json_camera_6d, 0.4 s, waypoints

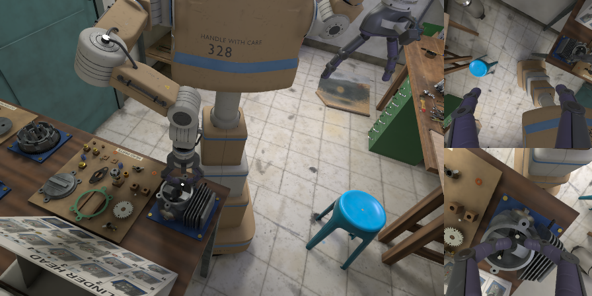R -123 109 836, -12 67 73, 99 0 16, 18, tips 0 -18 131, 0 17 131. L 307 -167 604, -10 66 74, -99 0 -13, 126, tips 0 75 146, 0 -74 147. Base. Camera 790, 10 -66 -74
{"right": {"position": [-0.123, 0.109, 0.836], "rotation": [-0.106, -0.745, 0.659, 0.987, 0.004, 0.163], "gripper": 0.018, "thumb": [0.000, -0.018, 0.131], "index": [0.000, 0.017, 0.131]}, "left": {"position": [0.307, -0.167, 0.604], "rotation": [0.086, 0.750, -0.656, -0.991, -0.004, -0.135], "gripper": 0.126, "thumb": [0.000, 0.075, 0.146], "index": [0.000, -0.074, 0.147]}, "base": [0.000, 0.000, 0.000]}

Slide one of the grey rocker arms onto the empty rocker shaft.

{"right": {"position": [-0.121, 0.097, 0.823], "rotation": [-0.105, -0.746, 0.658, 0.987, 0.004, 0.162], "gripper": 0.019, "thumb": [0.000, -0.018, 0.131], "index": [0.000, 0.017, 0.131]}, "left": {"position": [0.307, -0.167, 0.605], "rotation": [0.086, 0.750, -0.655, -0.991, -0.004, -0.134], "gripper": 0.126, "thumb": [0.000, 0.075, 0.146], "index": [0.000, -0.074, 0.147]}, "base": [0.000, 0.000, 0.000]}
